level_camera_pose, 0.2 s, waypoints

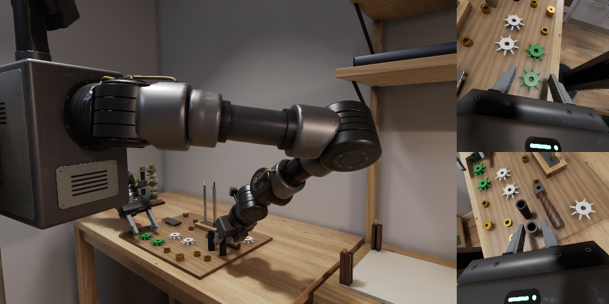R -22 358 846, -38 71 59, 84 0 54, 33. L -293 370 980, 53 70 -48, -68 0 -74, 66. Base. Camera 418, 0 11 99, 100 2 0
R495589462462571559584500554033 L427592495553570452432500426066 B500500500

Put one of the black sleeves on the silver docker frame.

R495592462
